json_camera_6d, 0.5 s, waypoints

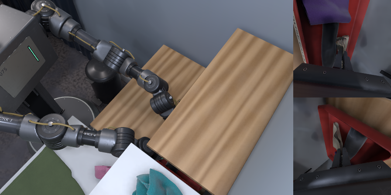R 134 231 973, 74 24 63, -67 26 69, 4. L 179 178 1000, 57 76 32, 45 3 -89, 4. Base. Camera 1842, -3 -47 -88
{"right": {"position": [0.134, 0.231, 0.973], "rotation": [-0.002, 0.935, -0.355, -0.670, 0.262, 0.695], "gripper": 0.004}, "left": {"position": [0.179, 0.178, 1.000], "rotation": [0.686, -0.653, 0.322, 0.450, 0.031, -0.893], "gripper": 0.004}, "base": [0.000, 0.000, 0.000]}

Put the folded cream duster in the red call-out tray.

{"right": {"position": [0.120, 0.228, 0.989], "rotation": [0.015, 0.931, -0.364, -0.753, 0.250, 0.609], "gripper": 0.004}, "left": {"position": [0.165, 0.175, 1.017], "rotation": [0.686, -0.652, 0.324, 0.489, 0.083, -0.868], "gripper": 0.004}, "base": [0.000, 0.000, 0.000]}
